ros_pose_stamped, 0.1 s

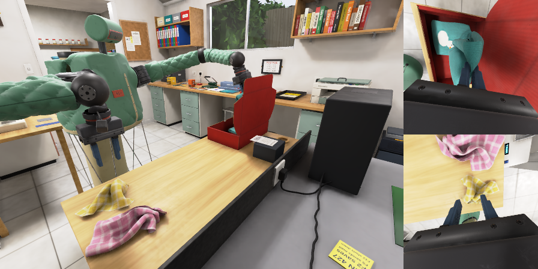R 541 -493 183, 0 0 -100, -36 -93 0, 44. L 818 288 249, 32 -13 -94, 82 -45 35, 7. Base. Camera 1003 -838 468, -36 85 -39, 92 38 -2
right_pose: {position: {x: 0.5413, y: -0.4927, z: 0.1834}, orientation: {x: -0.983, y: 0.183, z: 0.000, w: 0.002}}
right_gripper: {position: 0.0440}
left_pose: {position: {x: 0.8175, y: 0.2879, z: 0.2492}, orientation: {x: 0.845, y: 0.504, z: 0.106, w: 0.142}}
left_gripper: {position: 0.0068}
base: {forward: 0.0000, left: 0.0000, turn_left: 0.000}

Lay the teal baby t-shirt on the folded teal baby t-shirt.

right_pose: {position: {x: 0.5414, y: -0.4929, z: 0.1832}, orientation: {x: -0.983, y: 0.184, z: 0.000, w: 0.002}}
left_pose: {position: {x: 0.8312, y: 0.2932, z: 0.2395}, orientation: {x: 0.815, y: 0.543, z: 0.116, w: 0.168}}
left_gripper: {position: 0.0060}
